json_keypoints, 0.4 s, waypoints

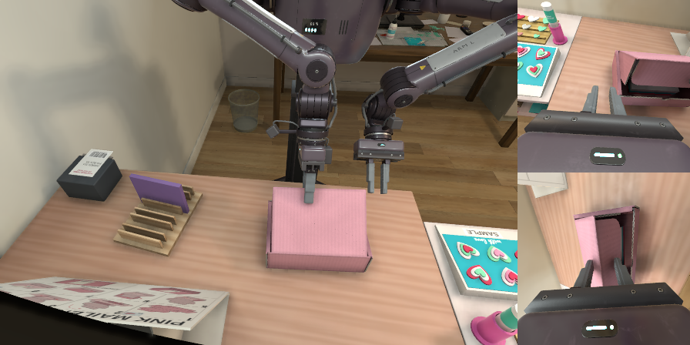R 530 -28 993, 46 2 -89, -89 -4 -46, 38. L 471 147 964, 79 1 -61, 2 -100 1, 20. Base. Camera 970 -85 1498, -70 -9 -71, -11 99 -2
{"right": {"points": [474.0, -31.1, 1098.8, 555.4, -27.1, 1006.0, 503.8, -29.5, 979.0]}, "left": {"points": [375.8, 145.8, 1037.2, 471.2, 127.3, 964.0, 470.3, 167.4, 963.7]}, "base": [0.0, 0.0, 0.000]}

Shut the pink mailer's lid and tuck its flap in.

{"right": {"points": [435.6, -33.6, 1047.9, 538.2, -28.1, 979.5, 495.6, -29.9, 940.1]}, "left": {"points": [432.7, 173.2, 1071.5, 504.0, 155.8, 974.5, 502.0, 196.0, 974.2]}}
